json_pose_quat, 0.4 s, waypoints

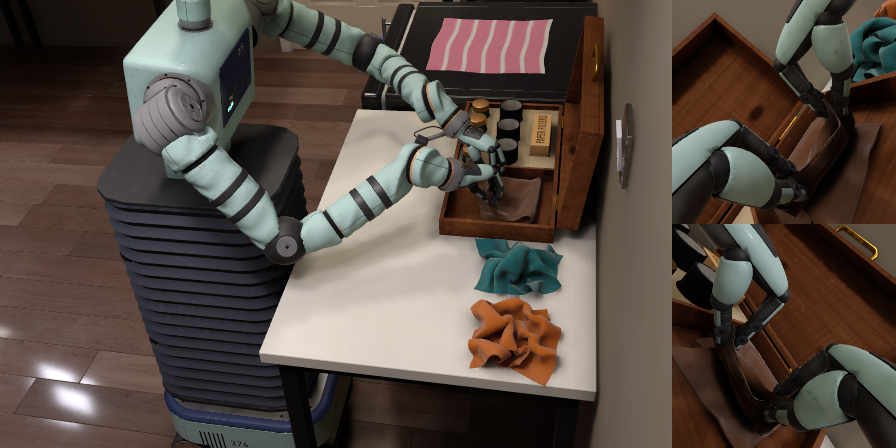R 616 -42 57, 31 16 -94, 83 43 35, 0, tips 13 35 105, 18 46 106, 2 40 104. L 615 41 54, 32 -14 -94, -86 36 -35, 0, tips 14 -32 106, 18 -43 106, 3 -41 106. Base. Camera 702 -1385 1087, -23 75 -62, 97 22 -10
{"right": {"position": [0.616, -0.042, 0.057], "rotation": [0.093, 0.513, 0.839, 0.153], "gripper": 0.000, "thumb": [0.013, 0.035, 0.105], "index": [0.018, 0.046, 0.106], "middle": [0.002, 0.040, 0.104]}, "left": {"position": [0.615, 0.041, 0.054], "rotation": [0.099, -0.544, 0.820, -0.148], "gripper": 0.000, "thumb": [0.014, -0.032, 0.106], "index": [0.018, -0.043, 0.106], "middle": [0.003, -0.041, 0.106]}, "base": [0.000, 0.000, 0.000]}

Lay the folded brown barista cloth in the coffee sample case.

{"right": {"position": [0.608, -0.040, 0.040], "rotation": [0.097, 0.512, 0.838, 0.162], "thumb": [0.017, 0.068, 0.087], "index": [0.016, 0.022, 0.094], "middle": [0.004, 0.032, 0.099]}, "left": {"position": [0.602, 0.042, 0.036], "rotation": [0.100, -0.544, 0.818, -0.156], "thumb": [0.017, -0.068, 0.087], "index": [0.015, -0.020, 0.094], "middle": [0.005, -0.030, 0.099]}}
